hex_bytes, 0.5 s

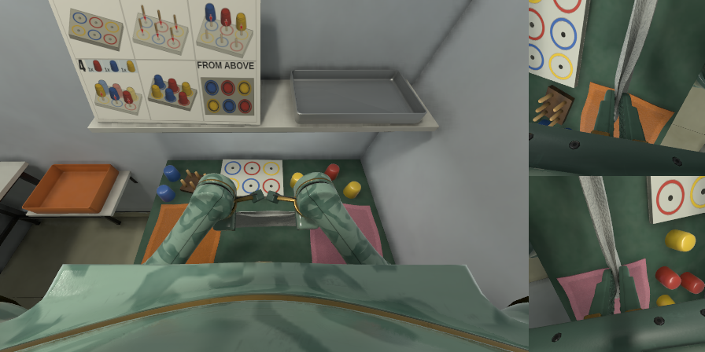R 103 544 209, 0 98 21, -3 -21 98, 8. L -96 542 207, 1 98 21, 2 21 -98, 8. Base. Head 0 58. Camera 747, 0 85 53, 100 0 0

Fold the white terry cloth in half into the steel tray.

800800800800800800EE17FF7FF806800800800EE67547B15A8800800
